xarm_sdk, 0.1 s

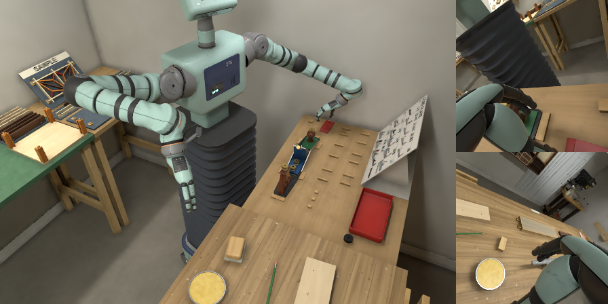R 397 -465 420, 0 0 -100, 87 -50 0, 81, tips 13 -10 103, 18 89 104, 3 90 105. L 244 521 95, -19 8 -98, 47 88 -2, 59, tips 13 -3 105, 20 -75 106, 6 -75 105. Base. Camera 935 -827 1081, -56 54 -63, 72 70 -5
right.set_servo_cartesian([397.0, -465.1, 420.1, 179.9, -0.3, 60.2])
right.set_gripper_position(850)
right.move_thumb(12.6, -10.4, 103.3)
right.move_index(17.8, 89.0, 104.3)
right.move_middle(3.4, 89.6, 105.3)
left.set_servo_cartesian([243.6, 521.3, 95.4, -179.0, -11.8, 151.7])
left.set_gripper_position(621)
left.move_thumb(12.9, -3.3, 104.9)
left.move_index(20.2, -74.8, 105.8)
left.move_middle(5.5, -74.9, 105.4)
base.move(0.0, 0.0, 0.0)

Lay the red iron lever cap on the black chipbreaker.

left.set_servo_cartesian([240.9, 541.5, 82.7, -179.4, -7.9, 135.3])
left.set_gripper_position(623)
left.move_thumb(13.1, -3.0, 104.9)
left.move_middle(5.5, -75.0, 105.4)
base.move(-0.1, -0.1, 0.0)
